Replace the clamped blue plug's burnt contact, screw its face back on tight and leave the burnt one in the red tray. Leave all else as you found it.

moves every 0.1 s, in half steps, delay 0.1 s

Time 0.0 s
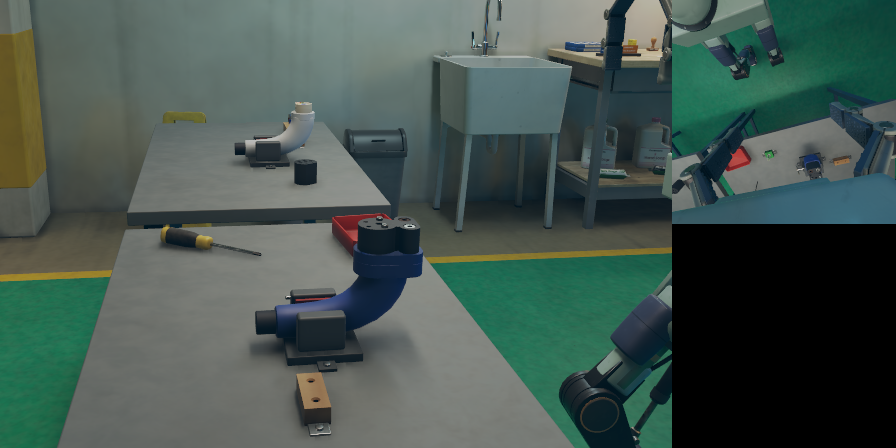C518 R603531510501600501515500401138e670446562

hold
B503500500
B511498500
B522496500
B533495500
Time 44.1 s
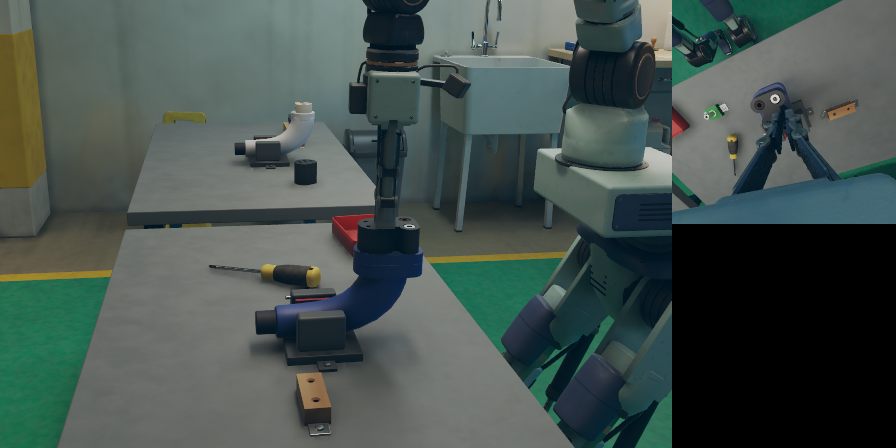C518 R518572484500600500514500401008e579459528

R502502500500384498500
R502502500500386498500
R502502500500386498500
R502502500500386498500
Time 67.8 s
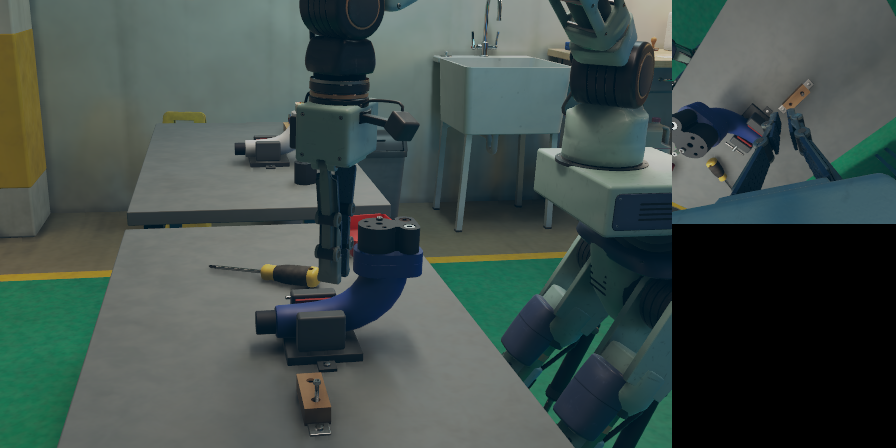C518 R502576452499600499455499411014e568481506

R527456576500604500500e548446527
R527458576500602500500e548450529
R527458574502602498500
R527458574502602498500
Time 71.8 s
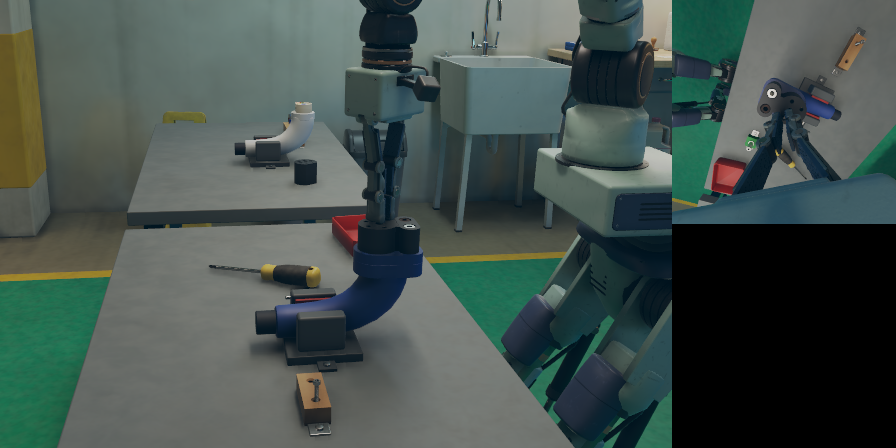C518 R516573491500600500443500418008e582458528

R500502498500384500500
R498502498500384498500
R498502498500384498500
R500502496500384498500
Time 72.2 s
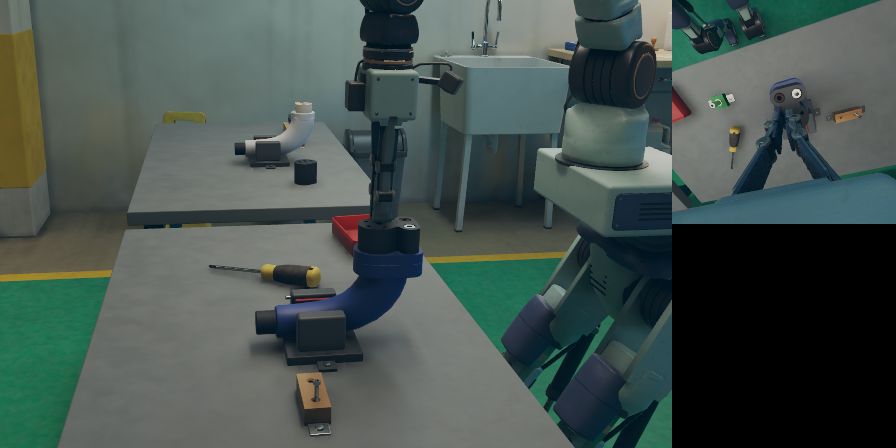C518 R516573491500600500526500404008e579457532

R500502496498384500500
R500504496498384498500e490502512
R500504496500384498500
R500504494500384500500
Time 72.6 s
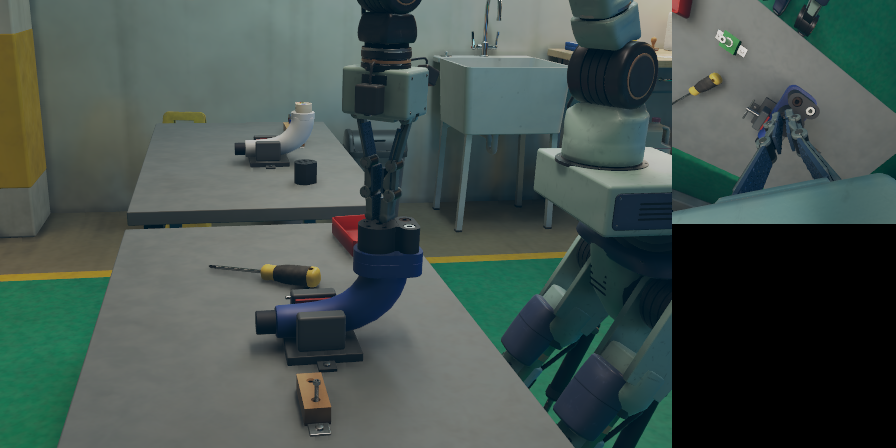C518 R516573492500600500591500458008e576457536

R502504494498384500500
R502504494498384498500
R502504494500382498500
R504504496498384498500
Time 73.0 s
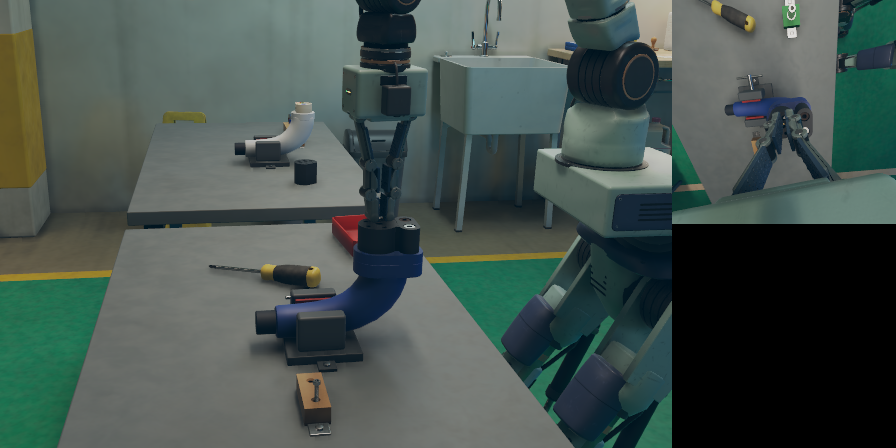C518 R516573492500600500591500542008e573458540

R504504496498384498500
R504504496498384498500
R504504496500384498500
R504504496500382498500
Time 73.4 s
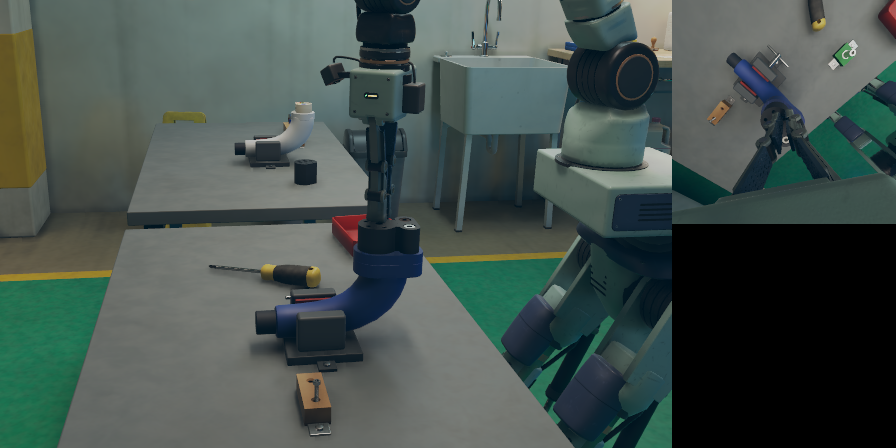C518 R516573492500600500526500597008e570458544

R504504496498392498500
R504504496498434498500
R504504498500474498500
hold
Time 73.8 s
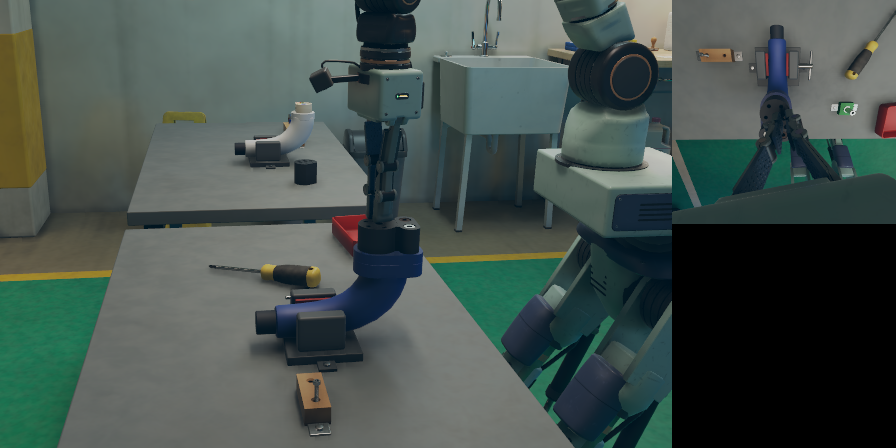C518 R516573491499600501455499589008e567459547

hold
R504502498500548498510e510496486
R504502498500594500507
R502502500500612500500
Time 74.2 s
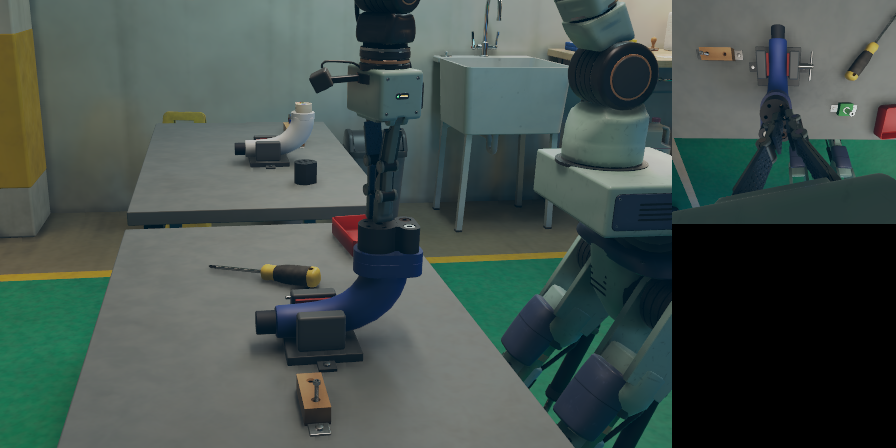C518 R516573491500600501465500594009e567459546

R500502502500612500500
R498502502500612500500
R500502500500612500500
R500502500502612500500
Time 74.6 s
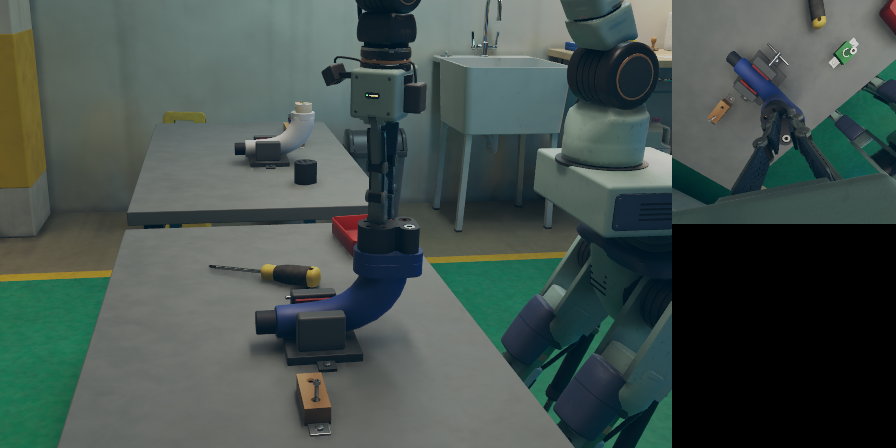C518 R516573491500600500546500589015e571458543

R500502500502612500500
R500502500500612500500
R500502502500612500500
R498502502500612500500
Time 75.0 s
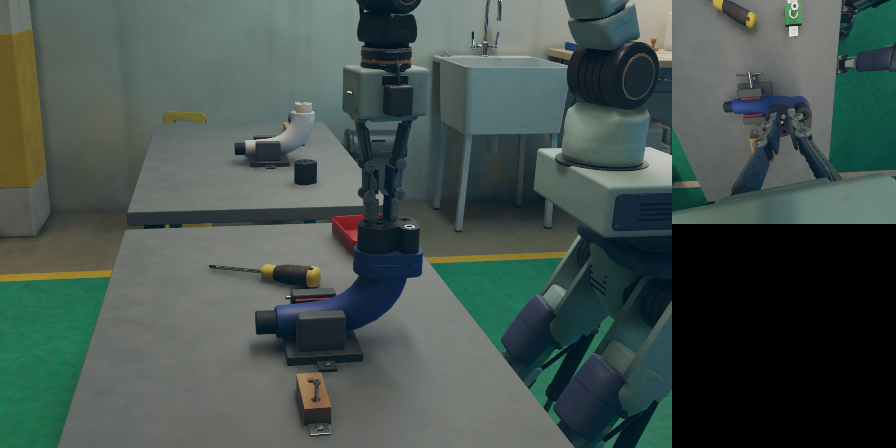C518 R516573491500600500597500526015e574457539

R500502500500612500500
R500502500500612500500
R500502500500610500500
R498502498500610500500
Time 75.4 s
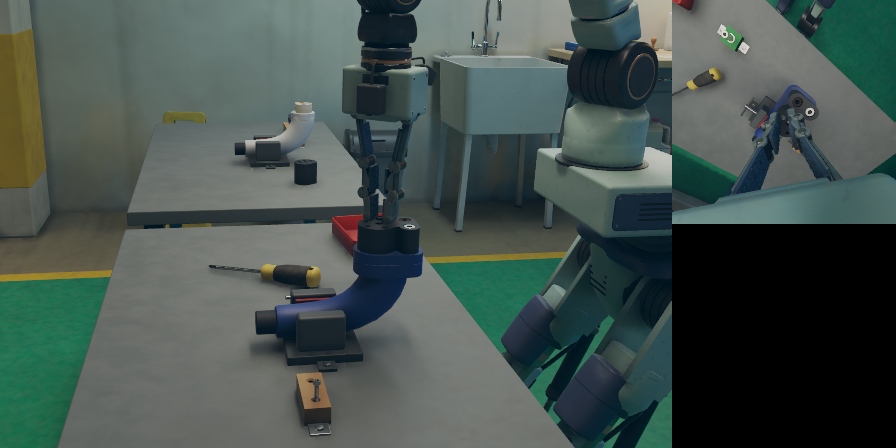C518 R516573491500600499584500445015e576457536

R500500498500612500500
R500500500500612500500
R500500500500612500500e518502476
R498500500500612502500
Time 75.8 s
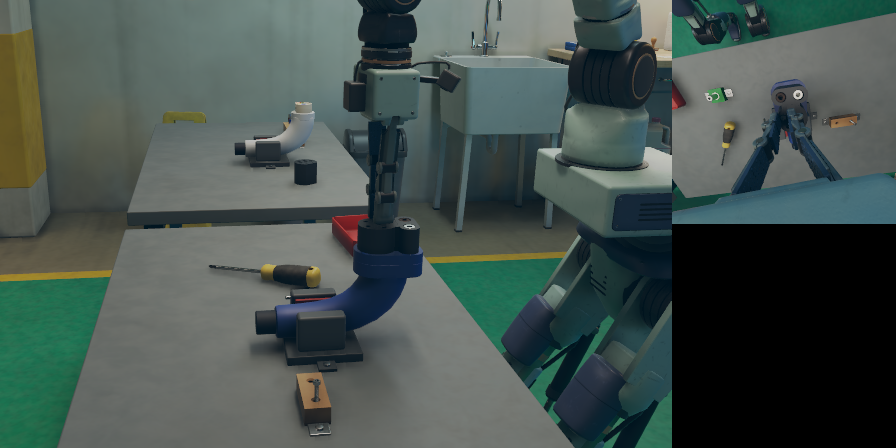C518 R516573491500600499516499401015e579457532

R500500498500610502500
R500500500500612500500
R500500500500610500500
R500500500500610500500
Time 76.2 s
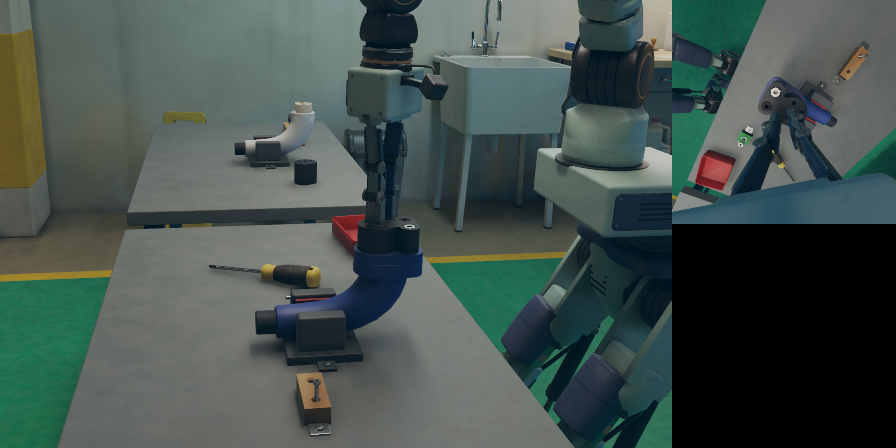C518 R516573491500600500437500423015e582458527

R500500500500612500500
R500500500500610502500
R500500500500610502500
R500500500500612500500
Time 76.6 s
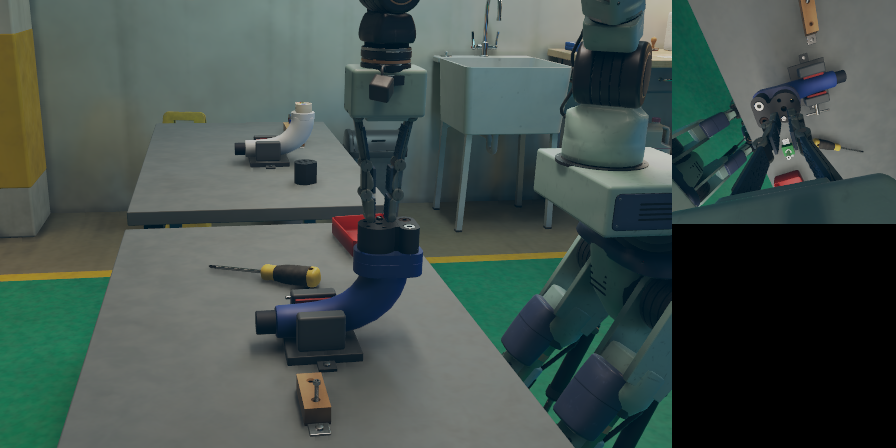C518 R516573491500600500400500494015e585459523

R498502498500612500500
R500502498500610500500
R502502500500602502500
R500502502500564502500
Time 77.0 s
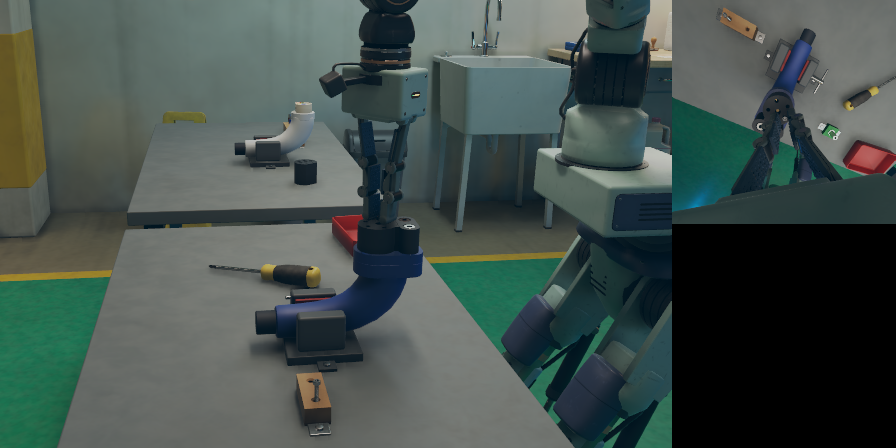C518 R516573491500600500429500570015e588461517

R500500500500522500500
hold
hold
R500502502500452500485
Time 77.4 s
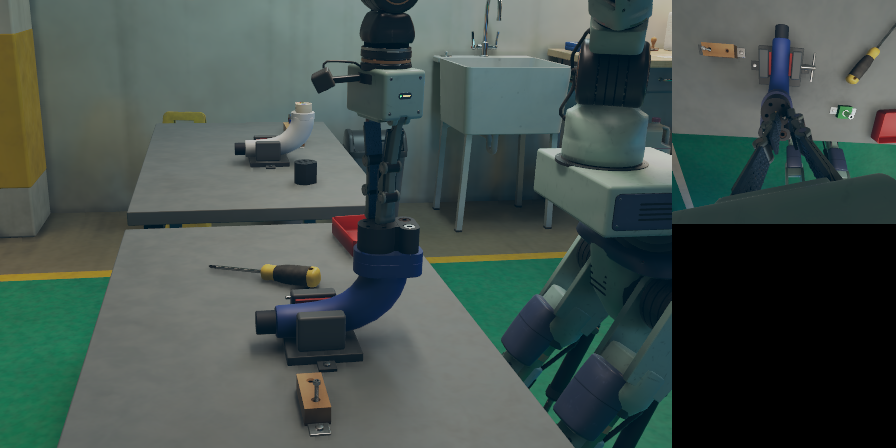C518 R516573491500600500452500588015e589462515

R500502502500404500500
R500502502502388500500
R500500500502386500500
R500500500500386498500
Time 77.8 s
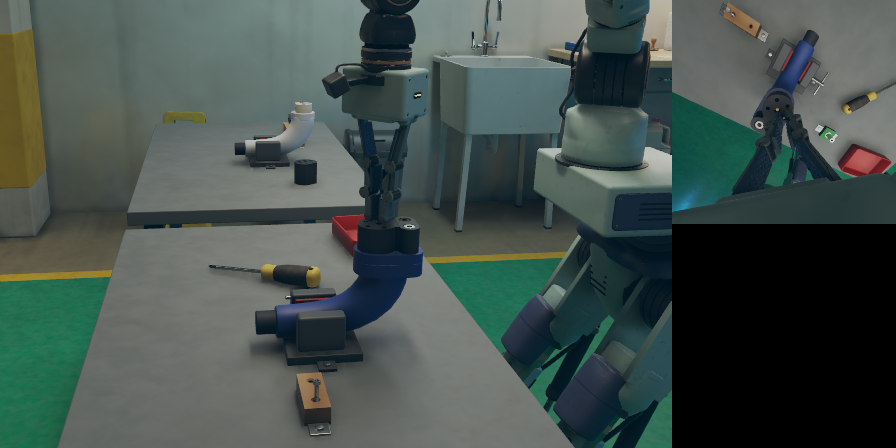C518 R516573491500600500413499549008e587460519

R500500500500386498500e486494520
R500500500500386498500
R500502500500386498500
R500502500500384498500
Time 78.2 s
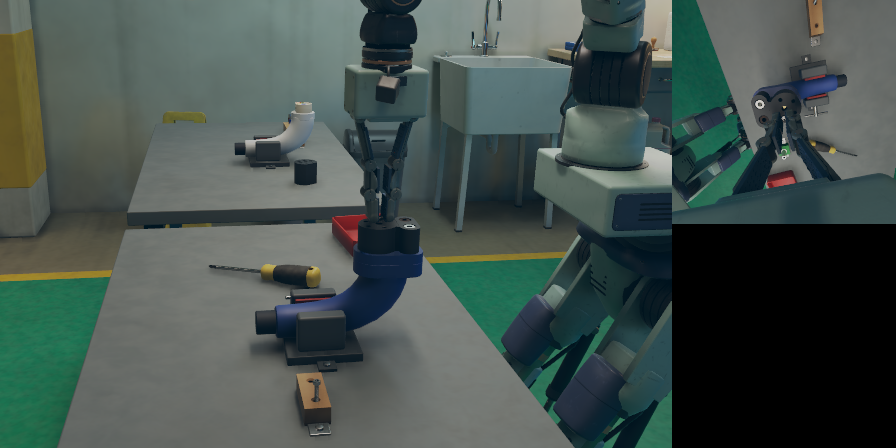C518 R516573491499600501406500466007e584459524

R500502500500386498500
R500502500500386498500
R500502500500386498500
R500502498500386498500
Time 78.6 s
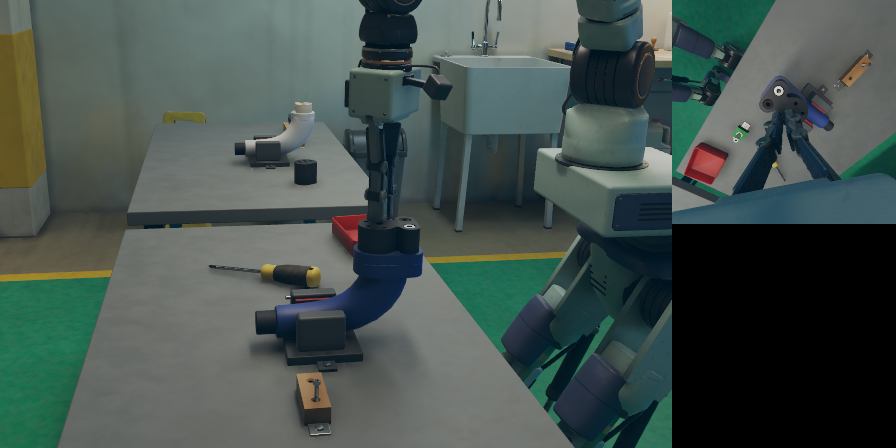C518 R516573491500600500465500406007e581458529

R500502498500386498500
R500502498500386500500
R500502498498386500500
R500502498498386498500e490500512
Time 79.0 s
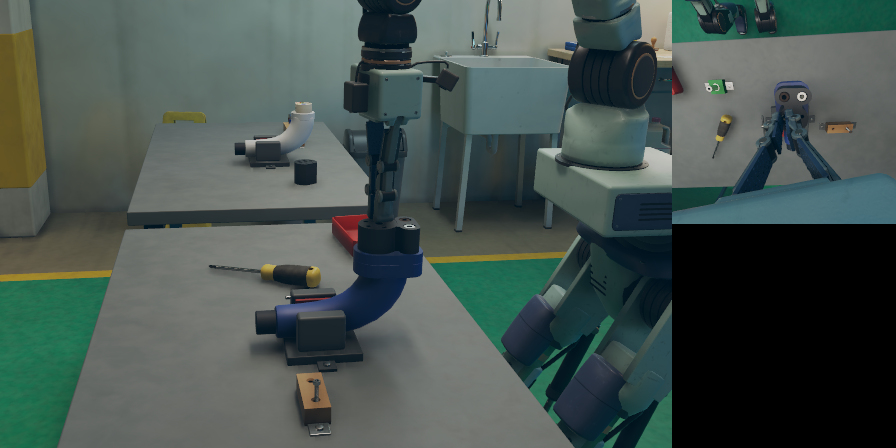C518 R516573491500600500548500412007e578457534

R500502498500386498500
R500502498500386500500
R502502498500386500500
R502502496500386500500
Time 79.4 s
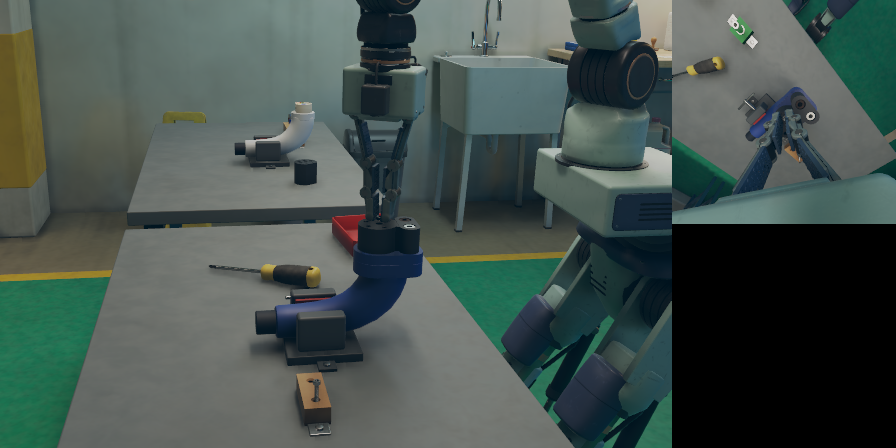C518 R516573492500600500598500478007e575457537

R502502496500386498500
R502502496500386498500
R502502498498384498500
R502502498498384498500
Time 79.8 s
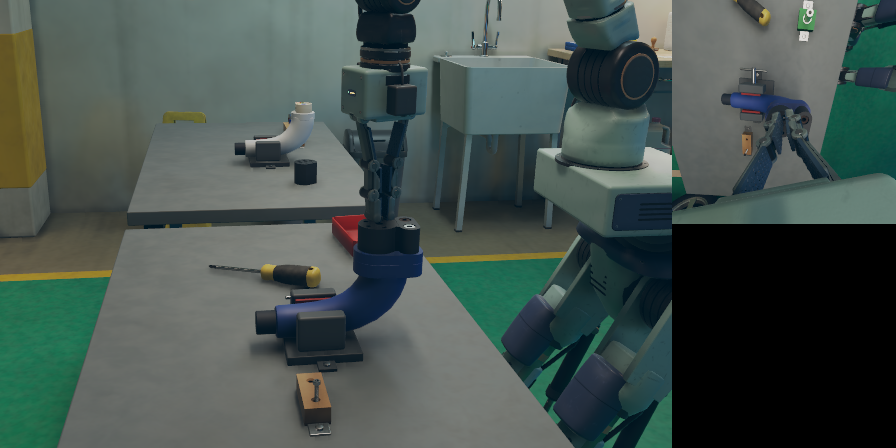C518 R516573492500600501580500559007e572458540

R502502498500386498500
R504502496500386498500
R504502498498386498500
R504502498498386498500e488504516
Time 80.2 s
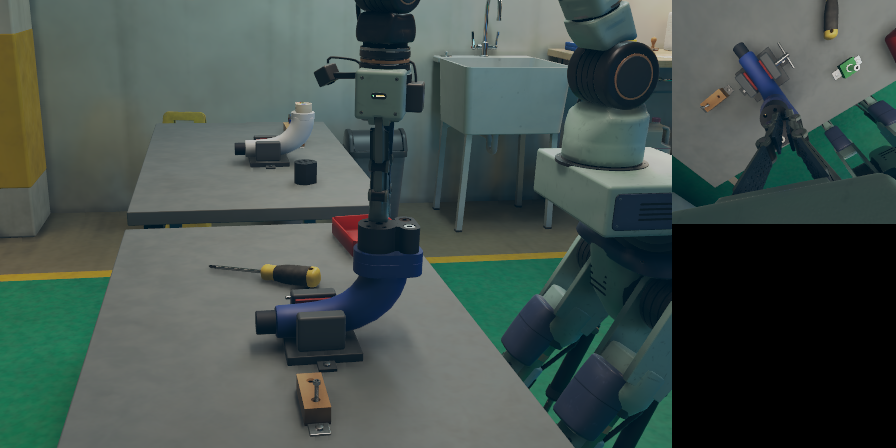C518 R516573491500600501507499600008e569459545

R504502498500394498500
R504502498500432500500
hold
hold
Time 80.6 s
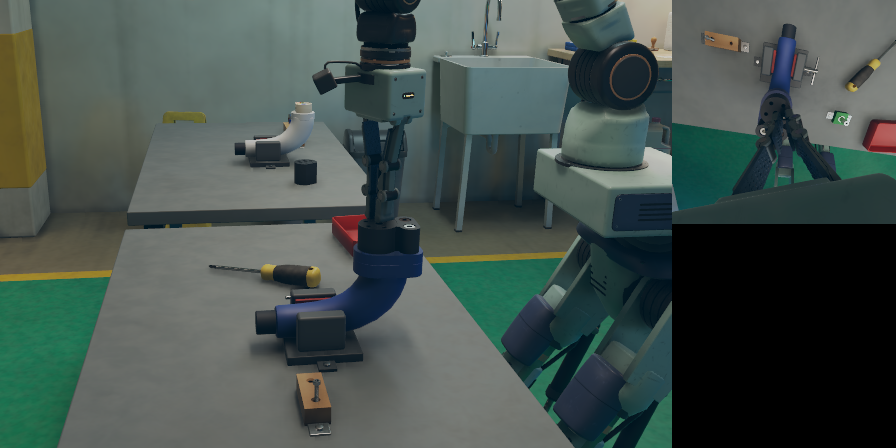C518 R516572491499600501440499580008e567459548

hold
R502502498500548498510
R502502498500596498507
R502502500500614500500
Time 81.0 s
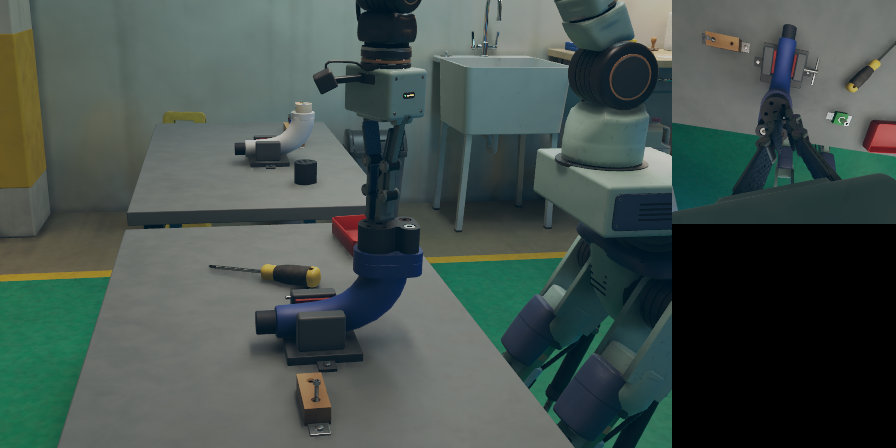C518 R516572491500600500450499586011e567459547

R500502502500616500500
R500502502500614500500
R498500500500616500500
R500500500502614500500
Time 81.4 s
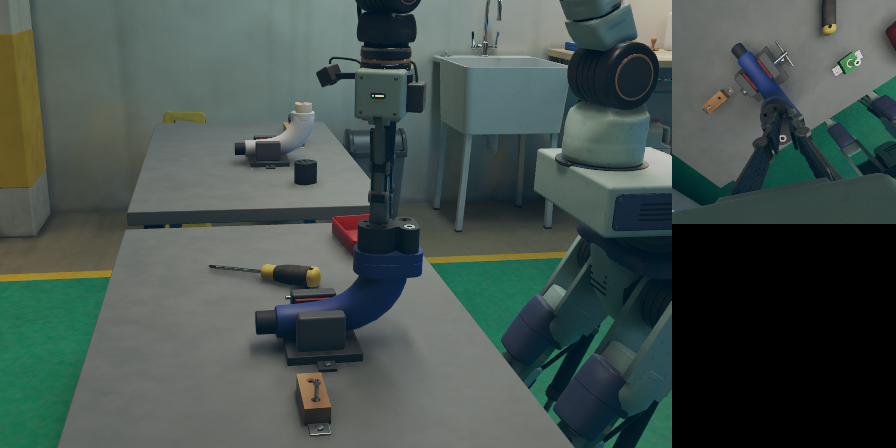C518 R516573491500600500532500595015e570458543

R500500500502614500500
R500500500500616500500
R500500500500614500500
R500500500500614500500
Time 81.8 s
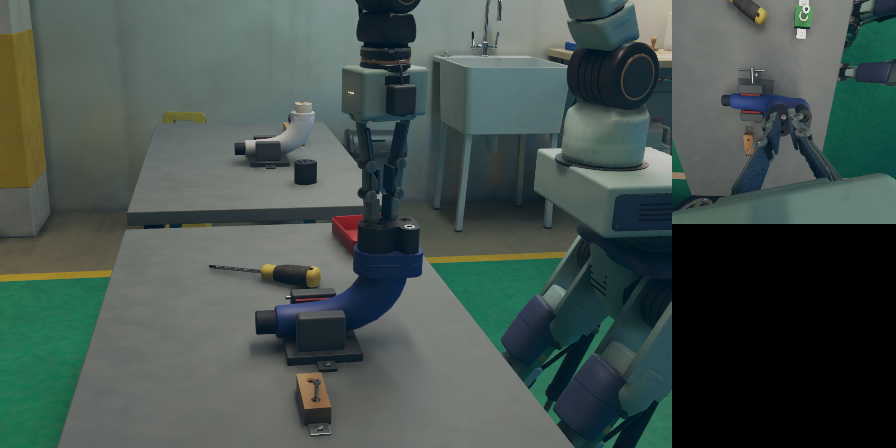C518 R516573491500600500593500537015e573458540

R500500500500614500500
R500500500502612500500
R498500500502614500500
R498500500500614502500
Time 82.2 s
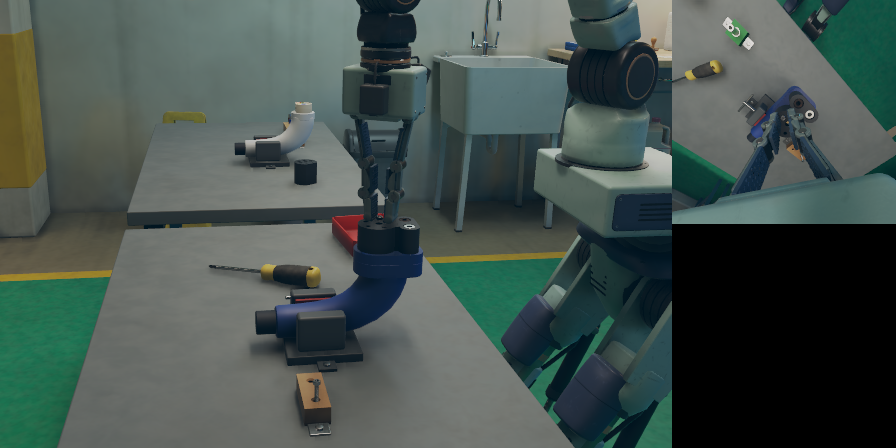C518 R516573491500600500589499454015e576458536

R500500502500614502500e518500478
R502500500500614500500
R500500498500614500500
R498500500500614502500
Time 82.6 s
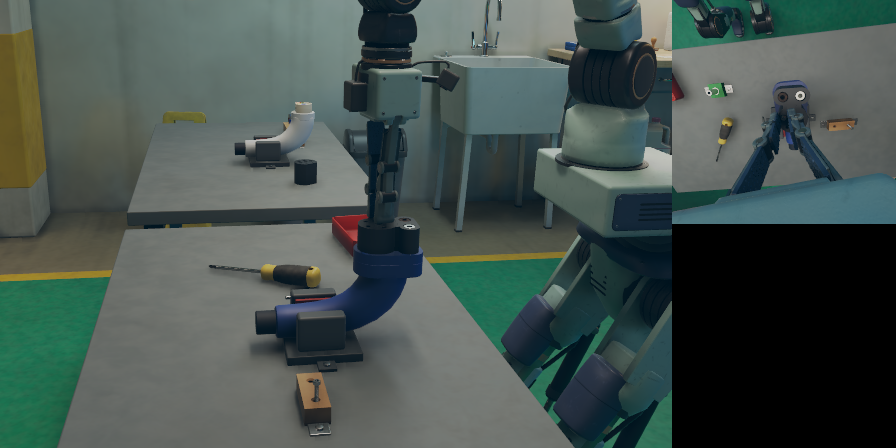C518 R516573491500600500523500403015e579458532

R500500500500614502500
R502500500500614500500
R500500500500616500500
R498500500500614500500
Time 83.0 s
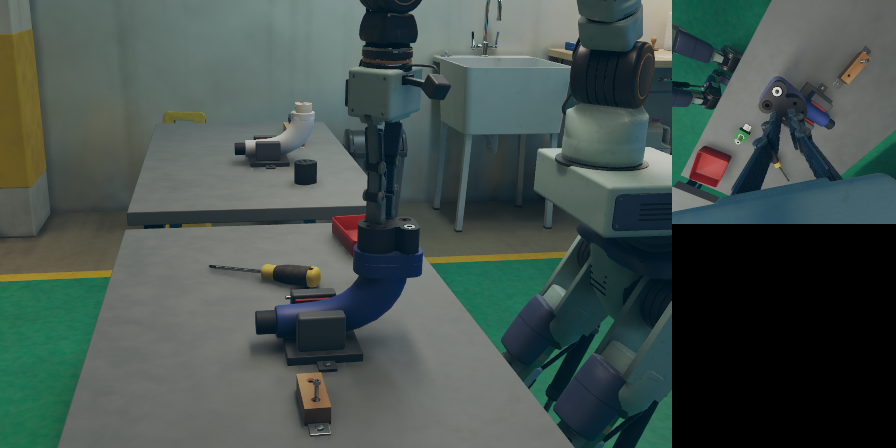C518 R516573491500600500441500419015e582458528

R500500500500614502500
R500500500500614502500
R500500500500614500500
R500500500500614500500
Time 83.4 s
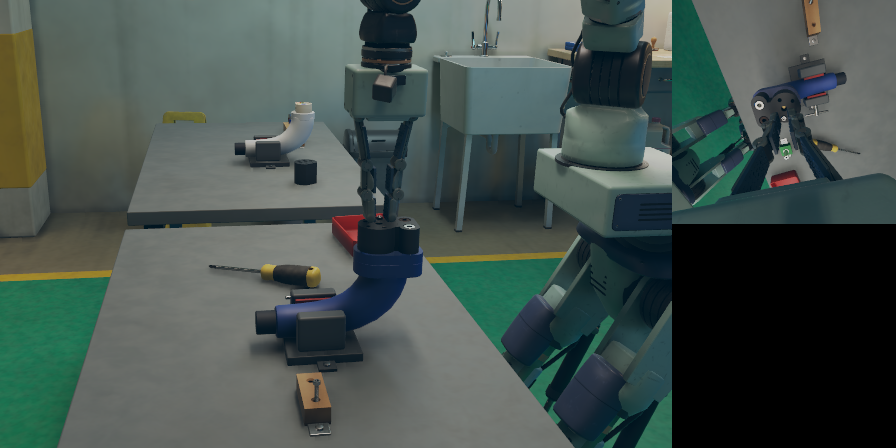C518 R516573491500600500400500491015e585459523

R500500500500616502500e520510468
R502500500500616502500
R500500498500606502500
R498500500500566500500
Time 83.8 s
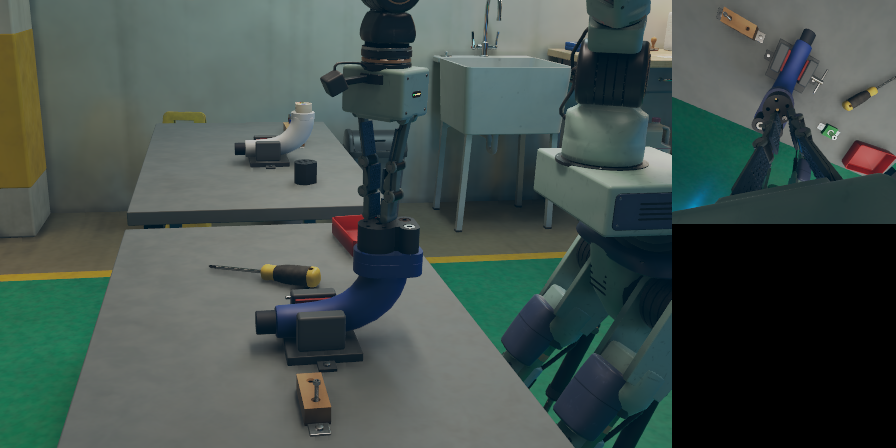C518 R516573491500600500429500570015e589461517

hold
hold
hold
R502502502500452500485
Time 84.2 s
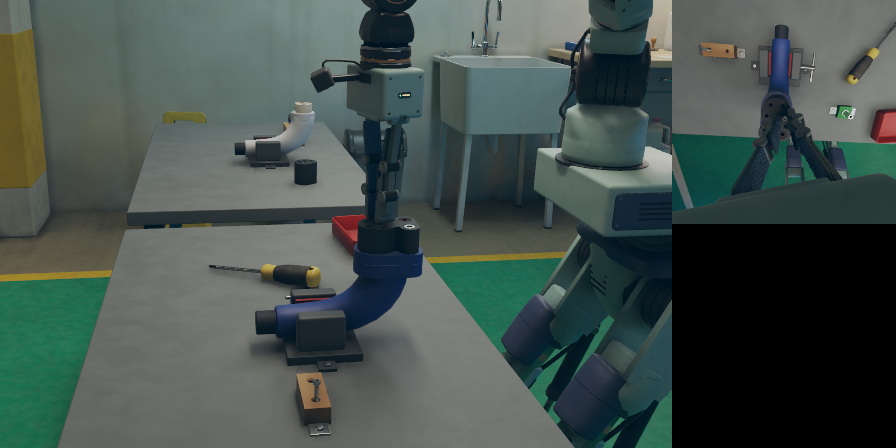C518 R516573491500600500452500588015e590462515

R502502502500404500500
R500500502500388500500
R502500500500386498500
R502500500500384498500
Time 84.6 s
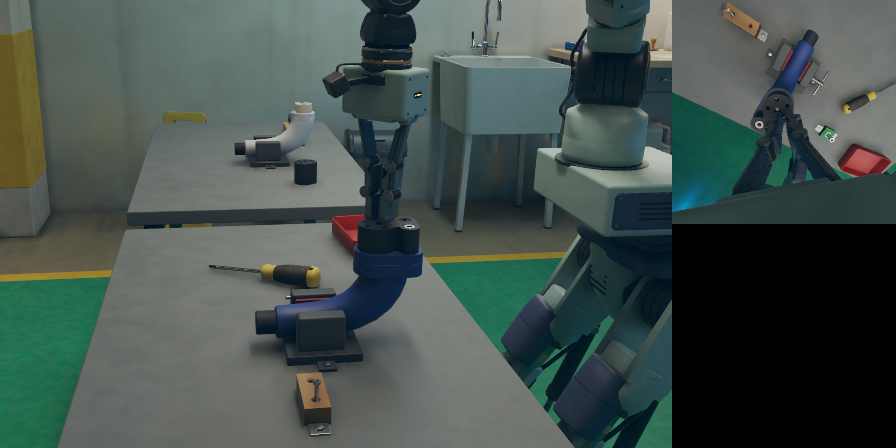C518 R516573491500600500413499549008e587460519

R502500500500386498500
R502500500500386498500
R502500500500386498500
R502500500500386498500
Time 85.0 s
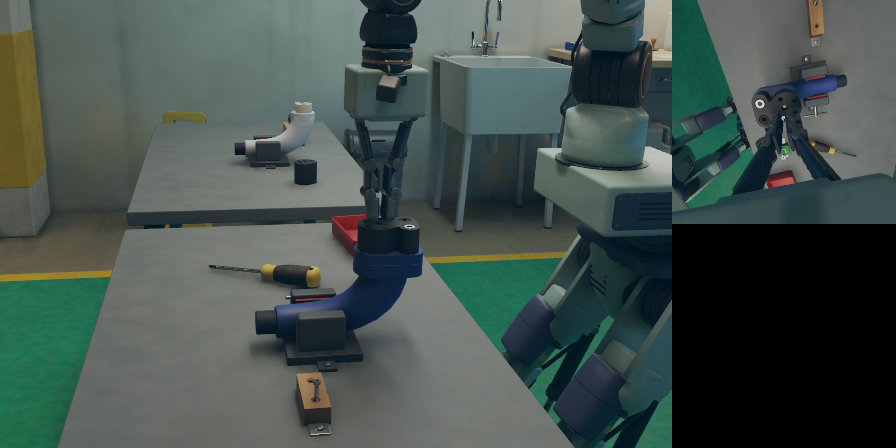C518 R516573491499600500406500465008e584459525

R502500500500386498500
R502500500500386498500
R502500500500388498500e490500514
R502500500500386498500
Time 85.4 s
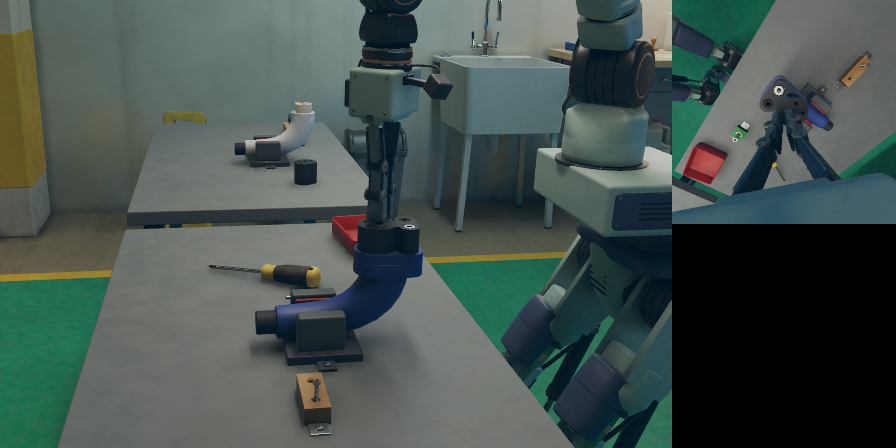C518 R516573491499600500465500406007e581457530

R502500500500386498500
R502500500500388498500
R502500500500386500500
R502500500500386500500
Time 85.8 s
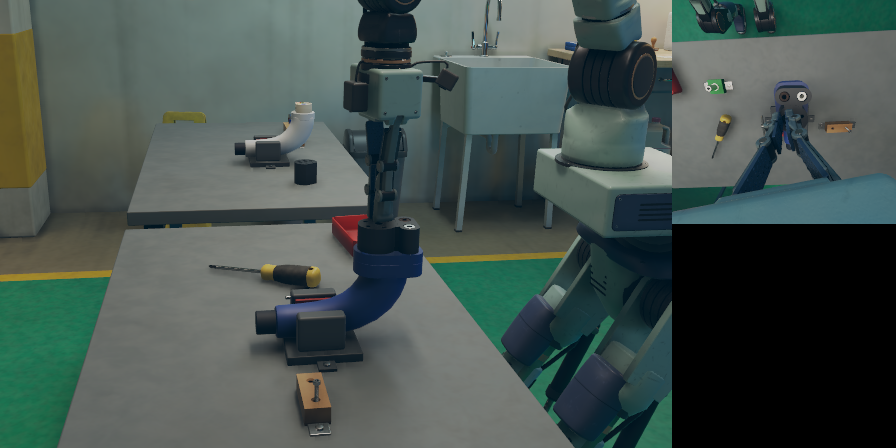C518 R516573491500600499548500412007e578457534

R502500500500384498500
R502500500502386498500
R502500500500386498500
R502500500500386498500
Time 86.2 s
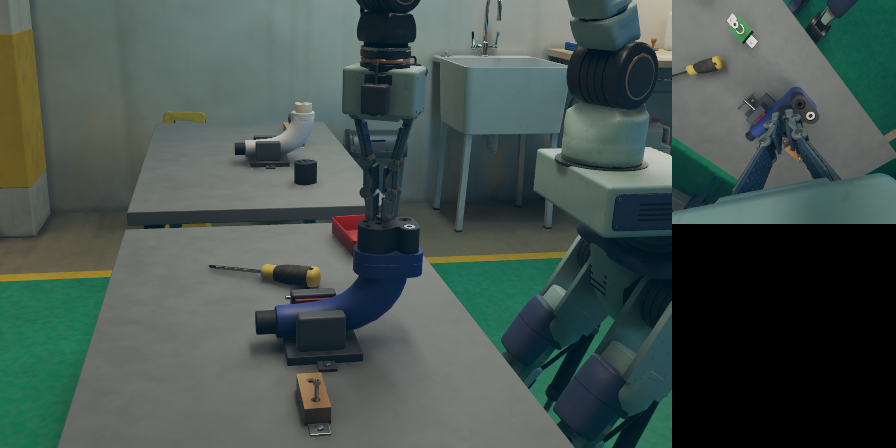C518 R516573491500600500598500478007e575457537

R502500500500386500500
R502500500500384500500e490500512
R502500500500386498500
R502500500500388498500
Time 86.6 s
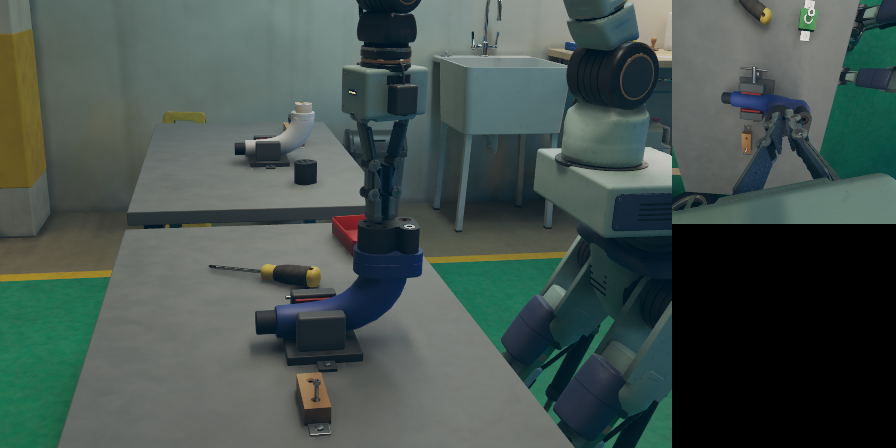C518 R516573491500600500580500561008e573458541

R502500500500386498500
R504500500500386498500
R504500500500386498500
R504500500498386498500
